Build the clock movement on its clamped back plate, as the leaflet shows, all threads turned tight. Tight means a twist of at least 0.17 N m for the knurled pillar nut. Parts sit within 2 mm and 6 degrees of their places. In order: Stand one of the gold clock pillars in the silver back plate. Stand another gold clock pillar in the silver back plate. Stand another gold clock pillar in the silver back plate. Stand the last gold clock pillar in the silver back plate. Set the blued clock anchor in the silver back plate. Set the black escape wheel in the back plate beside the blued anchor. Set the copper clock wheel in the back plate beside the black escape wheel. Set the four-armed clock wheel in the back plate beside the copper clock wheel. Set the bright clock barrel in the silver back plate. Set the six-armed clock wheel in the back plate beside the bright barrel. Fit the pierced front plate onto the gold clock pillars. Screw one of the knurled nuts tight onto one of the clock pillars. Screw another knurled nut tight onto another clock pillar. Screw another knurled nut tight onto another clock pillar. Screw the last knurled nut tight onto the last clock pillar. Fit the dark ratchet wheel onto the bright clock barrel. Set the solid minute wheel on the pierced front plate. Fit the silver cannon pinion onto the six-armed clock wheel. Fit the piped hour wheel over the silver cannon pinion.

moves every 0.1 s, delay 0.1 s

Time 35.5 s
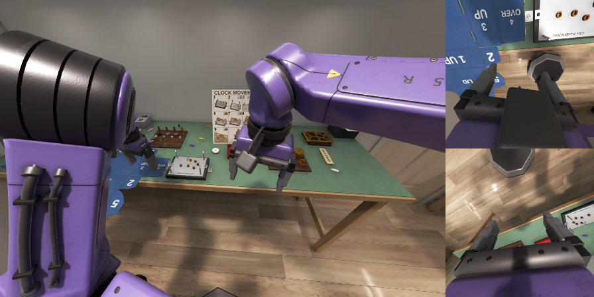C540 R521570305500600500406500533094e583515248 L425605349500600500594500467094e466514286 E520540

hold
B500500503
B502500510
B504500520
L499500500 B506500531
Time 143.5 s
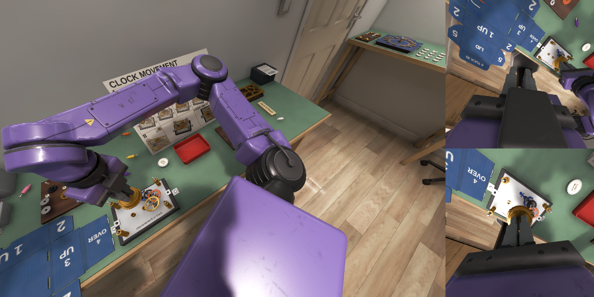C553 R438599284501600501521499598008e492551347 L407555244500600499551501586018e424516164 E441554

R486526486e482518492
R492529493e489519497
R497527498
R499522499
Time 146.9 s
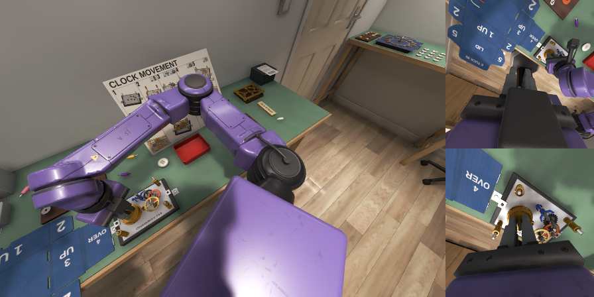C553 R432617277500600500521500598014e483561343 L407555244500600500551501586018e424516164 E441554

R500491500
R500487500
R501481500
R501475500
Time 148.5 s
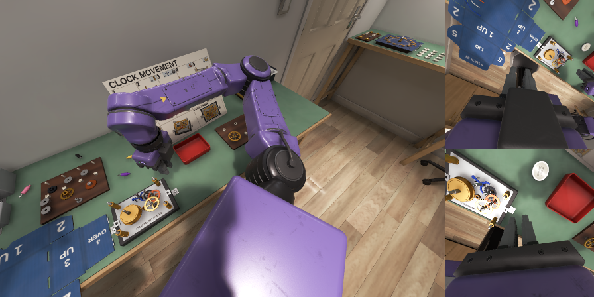C553 R460603309499600500521500598014e527558360 L407555244500600500551500586018e424516164 E441554

R558507559
R559507558
R561507556
R563507554e572533458
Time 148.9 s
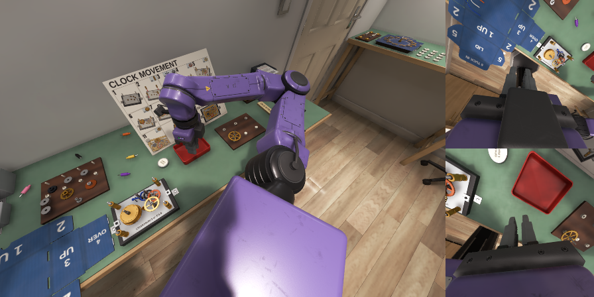C553 R477605327499600500521501598014e557567356 L407555244500600500551500586018e424516164 E441554

R563507550
R561507546
R555505540
R547504532
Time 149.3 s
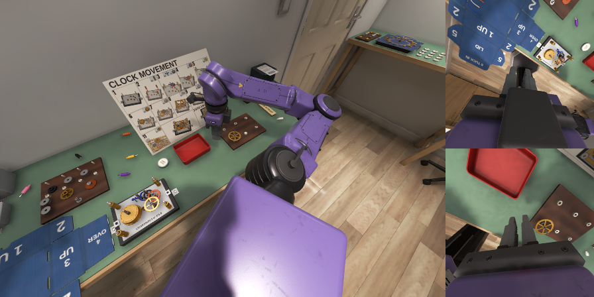C553 R497607344499600499521501598014e580577341 L407555244500600500551500586018e424516164 E441554

R537503524
R527503517
R517502510
R508501505
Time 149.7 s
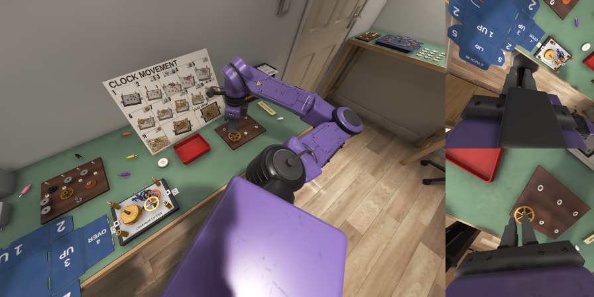C553 R512609355499600500521500598014e589579330 L407555244500600500551501586018e424516164 E441554

R503500502
hold
hold
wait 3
R500501500
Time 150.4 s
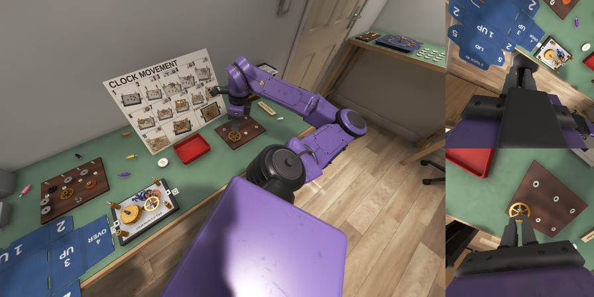C553 R515609357500600500521500598014e590579329 L407555244500600500551501586018e424516164 E441554

R500502500
R500505500
R500508500
R500512500
R500515499
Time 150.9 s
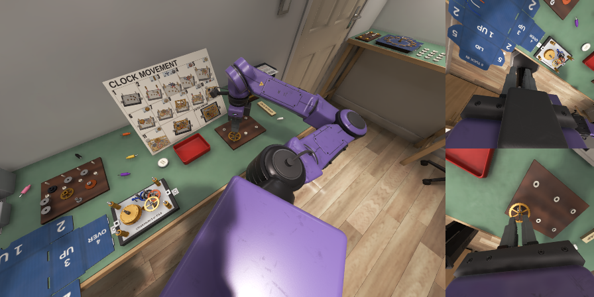C553 R515610357500600500521500598014e590579329 L407555244500600500551501586018e424516164 E441554

R500517499
R500517500
R500516500
R500513500
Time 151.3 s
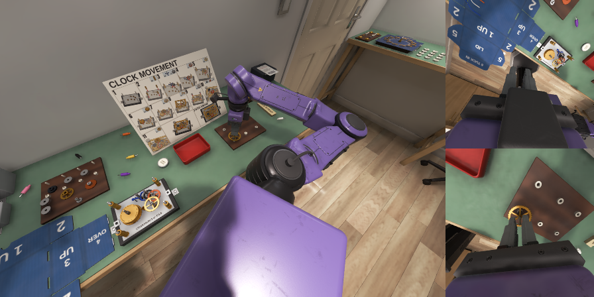C553 R515616357500600500521500598014e591581327 L407555244500600500551501586018e424516164 E441554

R500510500
R500506500
R500503500
hold
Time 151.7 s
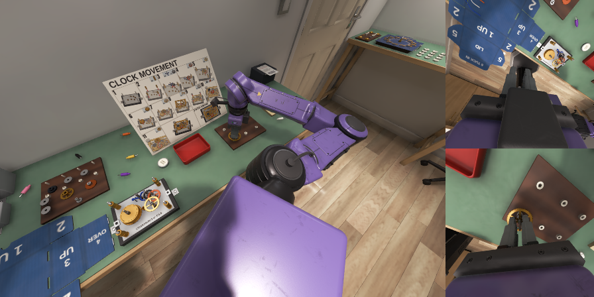C553 R515619357500600500521500598014e591582326 L407555244500600500551501586018e424516164 E441554

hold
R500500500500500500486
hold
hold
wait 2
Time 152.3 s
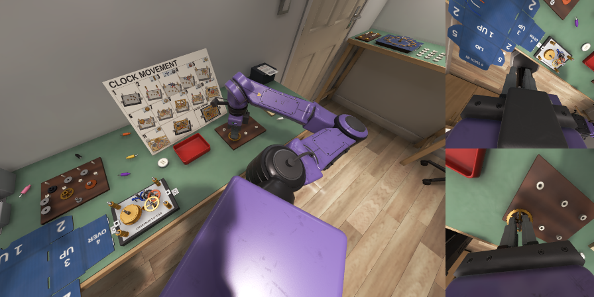C553 R515620357500600500521500598006e591582326 L407555244500600500551501586018e424516164 E441554

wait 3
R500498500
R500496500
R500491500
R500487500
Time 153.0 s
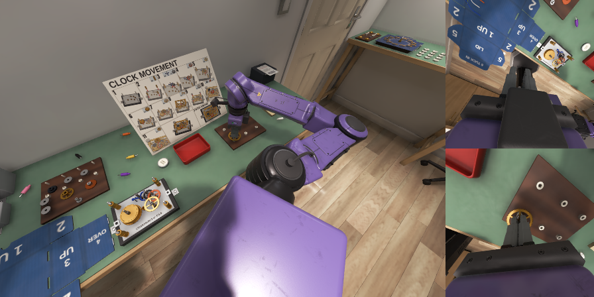C553 R515619357500600500521500598006e591582326 L407555244500600499551501586018e424516164 E441554

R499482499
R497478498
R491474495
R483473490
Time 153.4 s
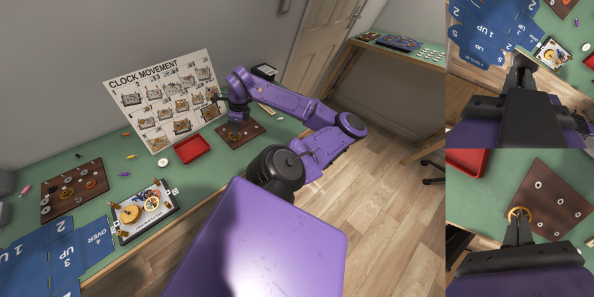C553 R514614356500600500521500598007e590581328 L407555244500600499551501586018e424516164 E441554

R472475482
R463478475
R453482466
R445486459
